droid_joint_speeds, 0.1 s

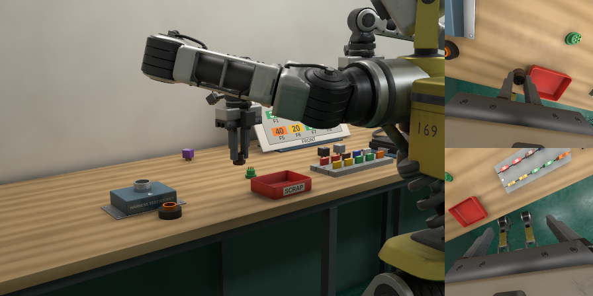R joints 107 34 -82 110 109 -101 79, 369 -101 215, 0 0 -100, 0 -100 0, 110. L joints 115 55 -115 115 101 -81 71, 400 232 107, 0 1 -100, 27 -96 -1, 22. Torso joints 333. Base. Camera -717 716 407, 91 -36 -23, -37 -93 -3

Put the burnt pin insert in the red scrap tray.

[0.00, -0.01, 0.00, -0.01, 0.00, 0.00, 0.00, 0.00, -0.23, -0.66, 0.13, 0.03, -0.04, 0.25, 1.22, 1.00, 0.000, 0.000, 0.000, 0.00]
